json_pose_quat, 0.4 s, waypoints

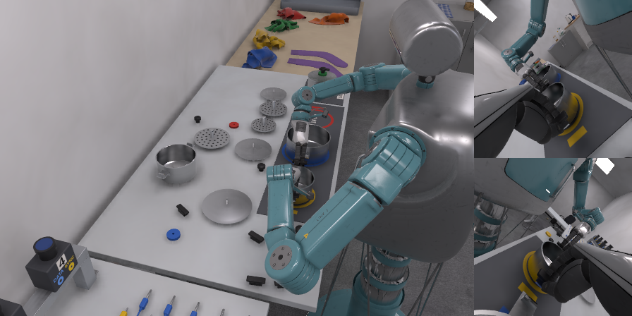R 375 -89 929, -5 17 -98, -33 93 18, 11, tips 16 33 123, 22 60 125, 7 59 125. L 326 84 928, 5 -17 -98, -23 96 -18, 11, tips 15 -35 123, 21 -61 125, 5 -61 125. Base. Camera -31 1001 1796, 42 -68 -60, -86 -52 0
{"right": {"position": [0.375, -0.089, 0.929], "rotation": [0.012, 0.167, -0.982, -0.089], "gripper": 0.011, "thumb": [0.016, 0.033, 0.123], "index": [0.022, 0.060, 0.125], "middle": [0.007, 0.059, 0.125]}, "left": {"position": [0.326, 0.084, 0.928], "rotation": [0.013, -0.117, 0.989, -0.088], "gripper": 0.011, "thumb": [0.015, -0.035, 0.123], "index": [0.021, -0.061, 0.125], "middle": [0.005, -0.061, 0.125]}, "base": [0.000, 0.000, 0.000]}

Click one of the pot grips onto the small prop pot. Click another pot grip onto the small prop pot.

{"right": {"position": [0.374, -0.089, 0.912], "rotation": [0.016, 0.169, -0.982, -0.087], "gripper": 0.000, "thumb": [0.021, 0.074, 0.101], "index": [0.019, 0.031, 0.111], "middle": [0.005, 0.043, 0.117]}, "left": {"position": [0.325, 0.084, 0.921], "rotation": [0.009, -0.116, 0.990, -0.086], "gripper": 0.000, "thumb": [0.021, -0.075, 0.101], "index": [0.019, -0.033, 0.111], "middle": [0.005, -0.045, 0.117]}}
